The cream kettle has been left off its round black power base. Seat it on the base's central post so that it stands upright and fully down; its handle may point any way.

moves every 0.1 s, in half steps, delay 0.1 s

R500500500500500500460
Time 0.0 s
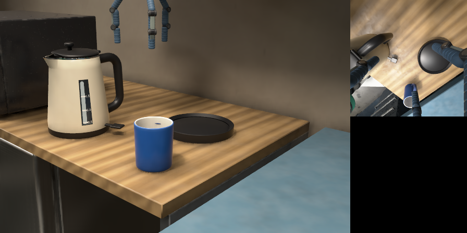C518 R482535499500600502567498574128e400404419

R498500500504504501460
R494500501510510504460
R488502500515514507500
R484504499521520510500
R484504499524524512460
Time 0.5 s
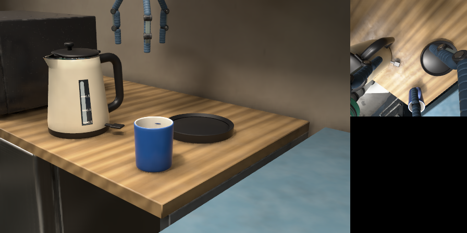C518 R480536500497599513575494566093e399402415

R486502500524524514471
R488502502522524516500
R488502500522524516500
R488500500521524518500
R490500500519524519500
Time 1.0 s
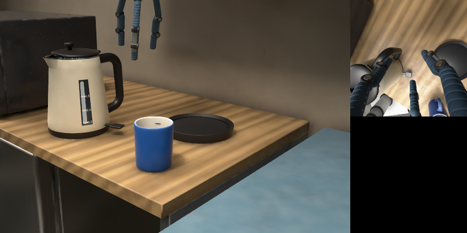C518 R476537500488593535589495545064e399400408

R493500503517524521500
R493498503517524521500
R493498503514524523500
R495502503510524524500
R497502506508524526500
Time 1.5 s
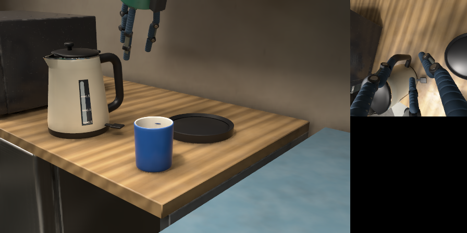C518 R474537501480584550597509523064e403401405

R497500506506524525500
R499502504502522527500
R499506506497522528500
R499512508491522527500
R497516508488520524500
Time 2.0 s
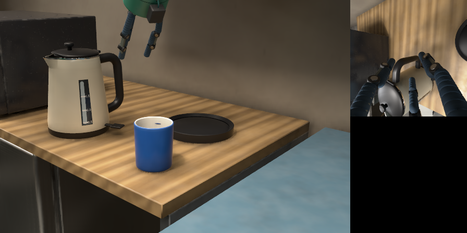C518 R474538502471579555594534501064e408405406

R494520509484518522500
R492524509483516519500
R491524507483510515500
R491522503486506510500
R496514501491504505500
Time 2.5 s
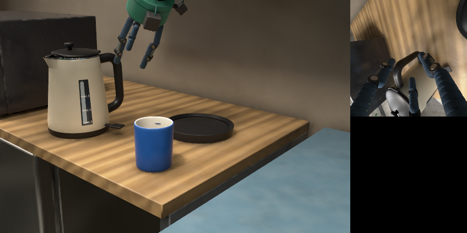C518 R472545504465581547587547483064e413409412

hold
hold
hold
hold
hold
R488520512
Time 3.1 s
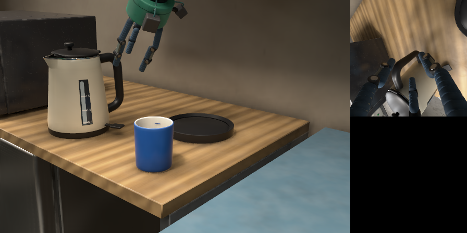C518 R472545504465581546586548482064e413409412

R476544524
R468564535
R467568537
R472562534
R479550529
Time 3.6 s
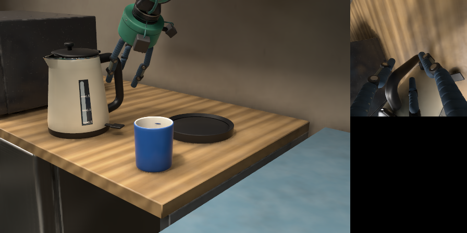C518 R464561513464582546586548482064e415416420

R485532518
R488522512500502500460
R495512507500502500460
R500504502500500500460
hold
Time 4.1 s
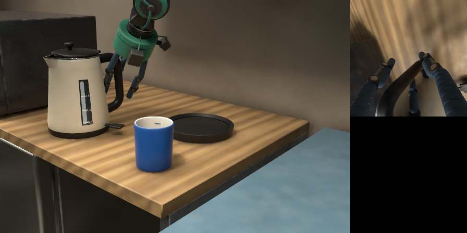C518 R462567516465582546586548481064e416419424

hold
R498498500500500500460
R498498500500500500464
hold
hold
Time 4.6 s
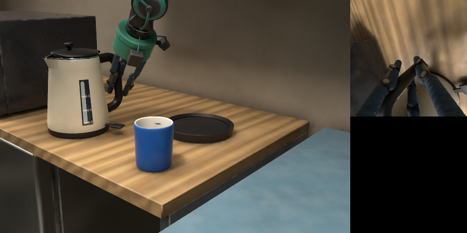C518 R462567516466582547587546482034e415419423

hold
hold
hold
hold
R500494498
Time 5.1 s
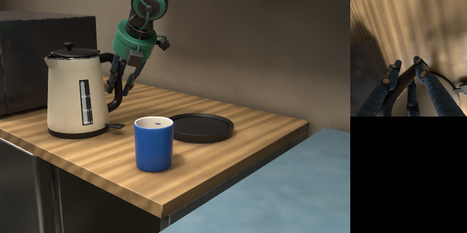C518 R462567516466582547587546482034e415419423

hold
hold
R503484496
R507472495495502507500
R519458493492506509500
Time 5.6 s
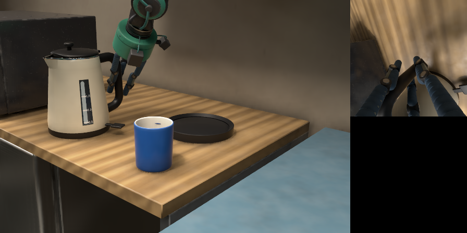C518 R463565516467581548587546482034e415418422

R534450489490508511500
R555452487493512507500
R570452479495518507500
R585460474495522507500
R594466473492524511500
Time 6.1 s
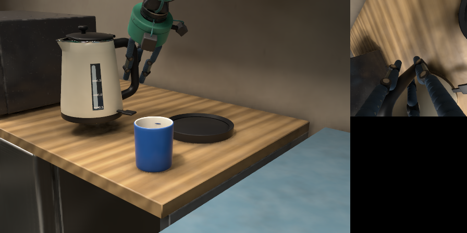C518 R479555512473582551583546469034e417415416

R594476471494526511500
R594482469494526509500
R595484467495526505500
R594486469495528507500
R595490467496528510500
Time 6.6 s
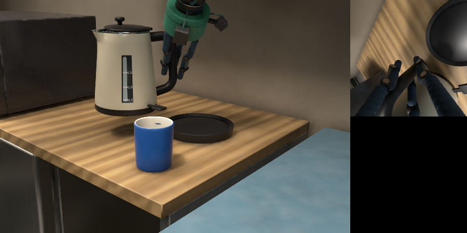C518 R506552504486582555573547449034e425418411

R593490465498528510500
R593492465499530508500
R591494463497530508500
R591496463498530510500
R591502463498528510500
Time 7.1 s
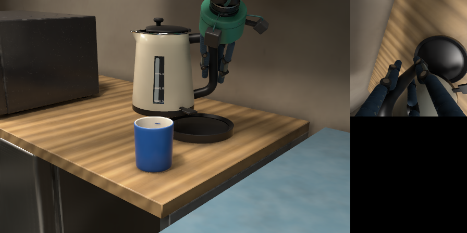C518 R532552495501582557556547432034e433423406

R583508467499526508500
R568506471501524508500
R550506478500518510500
R533508483500512510500
R516502490
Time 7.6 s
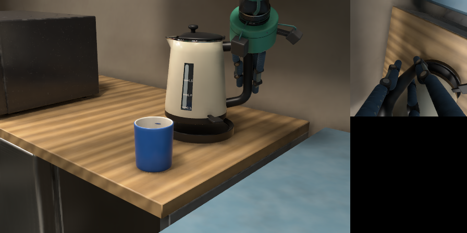C518 R550557488512583555542546422034e440428405

hold
hold
R496490499504502513500
R496492499504502515500
R496492499504500515500
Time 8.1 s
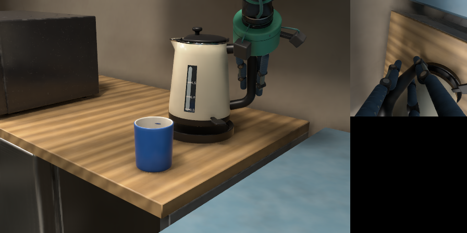C518 R550557487512582555541547422034e441429405

hold
hold
R496490497502500511500
hold
R498496500
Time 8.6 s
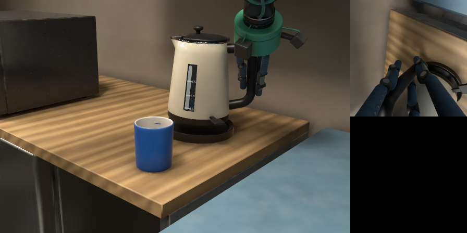C518 R550557488511582556540548422034e441430404

R498504502501500508500
R495510503501500506500
R494510501
R496508499503500509500
R498504498501500508500
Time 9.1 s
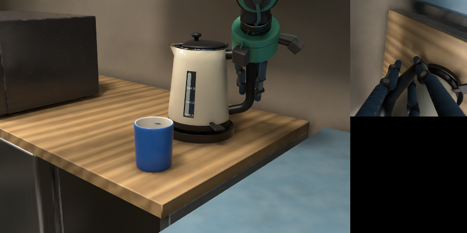C518 R550562488513582555542546422034e442431406

R496502497501500508500
R496498497501500506500
R499500496501500504500
hold
hold
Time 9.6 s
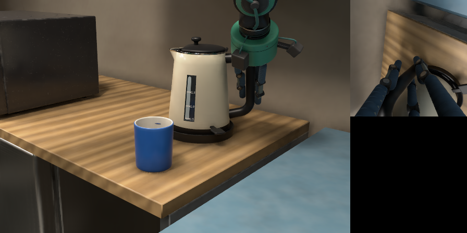C518 R550563488514582555542545421034e442431406

R498504500501498494530
hold
R498504498
R498502498498500498500
R495494495
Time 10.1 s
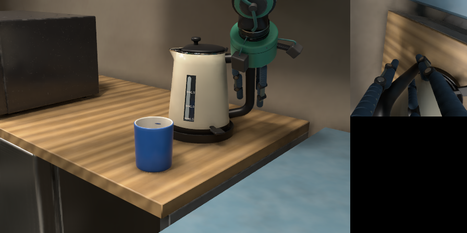C518 R550563488516582555543545421064e441431406

R495490491
R495476481
R491458470
R487444457
R485442447
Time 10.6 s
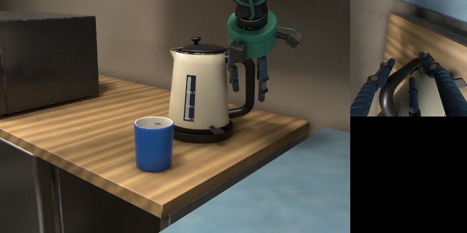C518 R548555481516582555543544421064e437424401

R480444436
R481452430
R482466438
R484480451
R490492472
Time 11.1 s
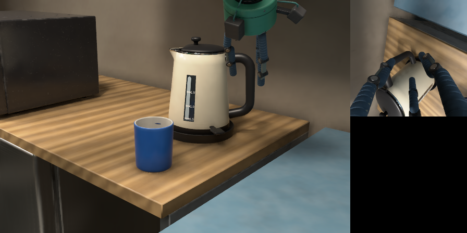C518 R543544465516582555543544421064e429413391

R498496489
hold
hold
hold
hold
R500500500
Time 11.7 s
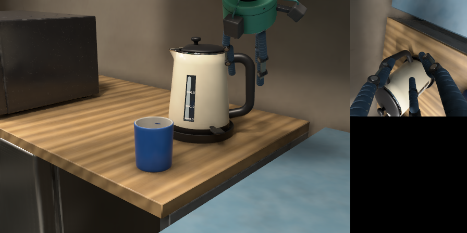C518 R543543464516582555543544421064e429413391

R500502502
hold
hold
hold
hold
